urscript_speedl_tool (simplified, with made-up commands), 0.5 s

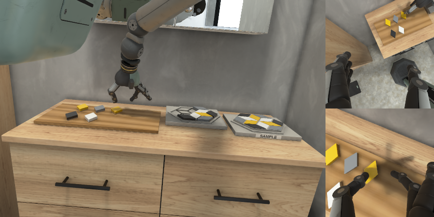R -139 243 888, -17 88 44, 90 -4 43, 51, tips 0 -35 145, 23 102 129, 0 33 147, -23 102 129. L -486 -18 625, 13 90 41, 86 11 -50, 126, tips 0 76 145, 23 -74 147, 0 -74 147, -23 -74 147. Base. Camera 315, 2 29 96, 100 -7 0

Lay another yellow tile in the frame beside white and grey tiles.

right: speedl(in_tool([0.008, -0.043, 0.019, 0.11, -0.01, -0.13]), a=5)
right: rq_move(150)
right: set_thumb([0.000, 0.000, 0.000])
right: set_index([0.000, 0.000, 0.000])
right: set_middle([0.000, 0.000, 0.000])
right: set_ring([0.000, 0.000, 0.000])
left: speedl(in_tool([0.000, -0.001, 0.000, 0.00, 0.00, 0.00]), a=5)
left: rq_move(0)
left: set_thumb([0.000, 0.000, 0.000])
left: set_index([0.000, 0.000, 0.000])
left: set_middle([0.000, 0.000, 0.000])
left: set_ring([0.000, 0.000, 0.000])
set_base([0.000, 0.000, 0.000])
